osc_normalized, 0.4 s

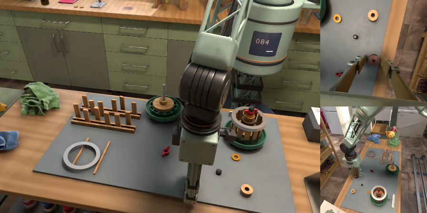R 903 -275 40, 0 0 -100, 100 0 0, 63. Camera 1368 -293 687, -77 -12 -62, -17 99 1

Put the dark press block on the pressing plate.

[0.000, 0.000, 0.000, 0.000, 0.000, 0.000, 0.60]
